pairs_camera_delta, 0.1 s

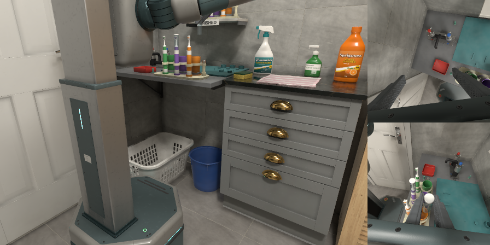R 82 -533 1236, -60 49 63, 56 -30 77, 25. L -229 -771 1394, -20 81 56, 96 28 -7, 128. Base. Camera 1093, -1 -94 -35

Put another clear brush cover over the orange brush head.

R: position x=-41 y=-4 z=-38 rotation rx=-0.6 ry=-11.6 rz=-4.1 grip=-3 | L: position x=+0 y=+0 z=+0 rotation rx=+0.0 ry=+0.0 rz=-0.1
